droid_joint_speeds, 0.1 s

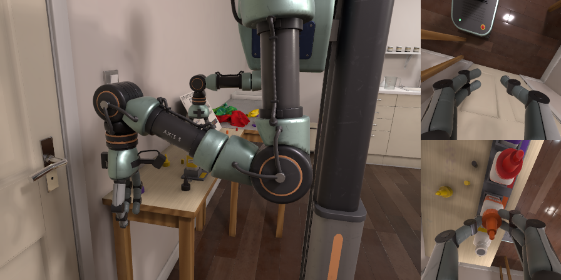R joints -8 46 97 46 -87 167, 383 -465 145, 0 0 -100, -95 -31 0, 25, tips 0 -21 145, 12 20 146, -12 21 146. L joints -13 6 126 6 -113 -74, 328 253 183, 0 0 -100, -22 98 0, 34, tips 0 26 145, 12 -25 146, -12 -25 146. Torso joints 893. Base. Camera 29 759 513, 23 -93 -28, -97 -24 2

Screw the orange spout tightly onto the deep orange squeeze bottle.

[-0.01, 0.02, -0.02, 0.03, 0.01, -0.08, 0.92, 0.000, -0.140, 0.090, 0.000, 0.120, 0.063, 0.000, 0.110, 0.060, 0.00, 0.00, 0.00, 0.00, 0.00, 0.00, 0.73, 0.000, 0.000, 0.000, 0.000, 0.000, 0.000, 0.000, 0.000, 0.000, 0.000, 0.000, 0.000, 0.00]
